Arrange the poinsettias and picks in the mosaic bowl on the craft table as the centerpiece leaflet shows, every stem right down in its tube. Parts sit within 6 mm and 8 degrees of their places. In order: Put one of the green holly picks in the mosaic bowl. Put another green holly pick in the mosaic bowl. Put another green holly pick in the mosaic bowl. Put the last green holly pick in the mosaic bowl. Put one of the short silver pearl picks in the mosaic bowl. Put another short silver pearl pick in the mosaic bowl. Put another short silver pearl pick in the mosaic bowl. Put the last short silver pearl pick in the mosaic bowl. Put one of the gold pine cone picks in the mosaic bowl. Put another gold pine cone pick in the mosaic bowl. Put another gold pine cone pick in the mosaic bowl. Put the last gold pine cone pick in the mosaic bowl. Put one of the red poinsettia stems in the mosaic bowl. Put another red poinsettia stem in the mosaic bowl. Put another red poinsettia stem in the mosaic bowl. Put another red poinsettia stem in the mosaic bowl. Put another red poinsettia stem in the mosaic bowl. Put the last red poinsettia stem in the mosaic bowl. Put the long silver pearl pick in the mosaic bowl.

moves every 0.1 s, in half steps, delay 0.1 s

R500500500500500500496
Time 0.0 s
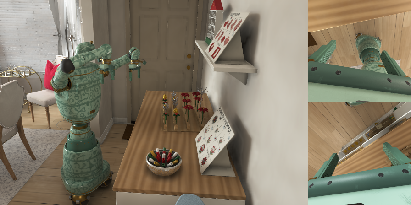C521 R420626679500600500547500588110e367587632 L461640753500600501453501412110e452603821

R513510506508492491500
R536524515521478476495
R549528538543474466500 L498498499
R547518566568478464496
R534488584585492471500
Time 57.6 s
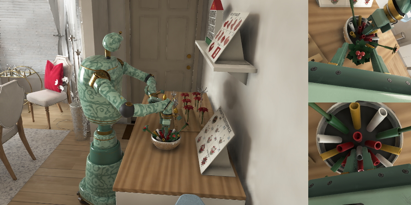C521 R523703625499600498490498401015e464640586 L514678665535555424432460439054e491646778

L502504494499500502500
L502506494
L502508494
L500508493
L501508491
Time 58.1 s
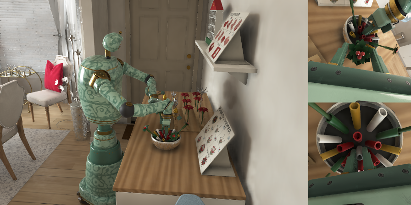C521 R523703625499600498490498401015e464640585 L514680663534555424432459439054e491647776

L501508491
L502508494
L502508494
L502508494
L501508491
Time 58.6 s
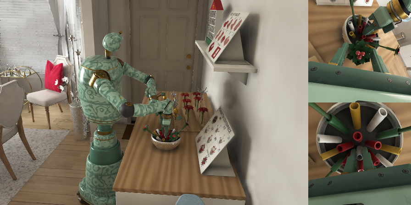C521 R523703625499600498490498401015e464640585 L515682661534555424432459439054e491648774

L501508491
L503508492
L502508494
L502508494
L502508494
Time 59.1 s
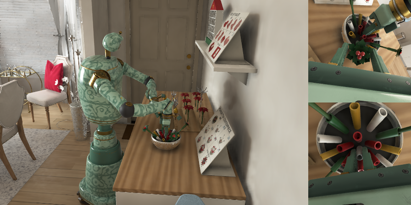C521 R523703625499600498490498401015e464640585 L515684659534555424432459439054e491650772

L501508491e503498492
L501508491
L503508492
L502508494
L500506493
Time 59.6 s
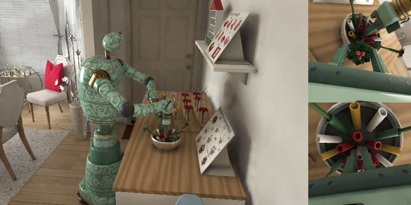C521 R523703625499600498490498401015e464640585 L516687657534555424432459439054e491650770

L500506493
L503508492
R500488500500504500500 L500500500
hold
hold
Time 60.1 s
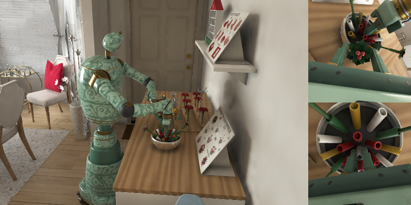C521 R523703624499600498488498401015e464640585 L516687656534555424432459439054e491651769

hold
hold
hold
L497500501500500500513
hold
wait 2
